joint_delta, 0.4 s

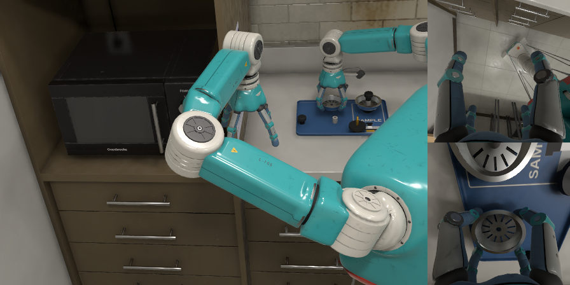R joints 66 66 -72 66 92 -78 -62, 534 -477 36, 0 0 -100, 26 97 0, 70, tips 0 -44 123, 40 0 123, 0 40 123, -40 0 123. L joints 107 48 -71 99 -66 98 -14, 405 108 304, 0 0 -100, 0 -100 0, 126, tips 0 73 123, 73 0 123, 0 -73 123, -73 0 123. Torso joints 498. Base. Camera -323 985 1073, 57 -59 -57, -76 -64 -9

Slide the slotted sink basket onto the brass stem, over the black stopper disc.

R500506501510501498505485t500502500i495500499m500495499r506500499 L500500500501500500500500 B500500500
